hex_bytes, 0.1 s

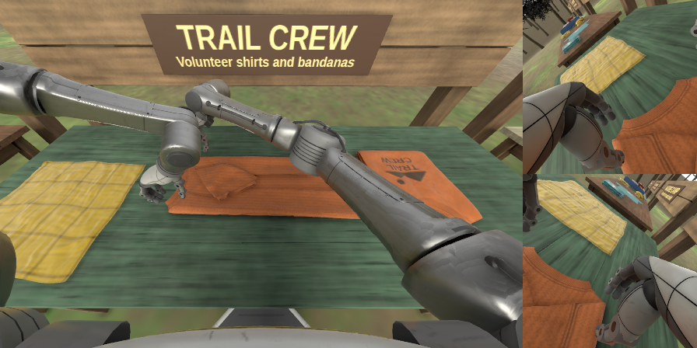R -248 441 521, 0 100 -1, -100 0 6, 50, tips 13 18 134, 25 84 135, 6 84 135, -11 84 131. L -275 446 316, 0 100 0, 100 0 -7, 50, tips 13 -18 134, 25 -83 136, 7 -84 136, -11 -85 131. Base. Head 0 48. Camera 1320, 0 75 67, 100 0 0

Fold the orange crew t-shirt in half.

7F98498168088017C383F8008008008008008008008008008008008008047F880C8008027BD845800800800800800800800800800800800800800800800800800
